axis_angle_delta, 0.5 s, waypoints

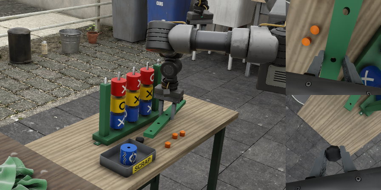R 445 -233 328, 0 0 -100, 75 66 0, 29. L 466 80 72, 0 0 -100, 100 -6 0, 40. Base. Camera 56 1536 783, 31 -87 -38, -93 -36 6

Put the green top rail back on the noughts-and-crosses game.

right position: 0.0 0.0 0.0; gripper: 1.8
left position: 4.3 3.9 17.3; rotation: 0.04 0.04 -1.00 8.4; gripper: 2.8
base: 0.0 0.0 0.0
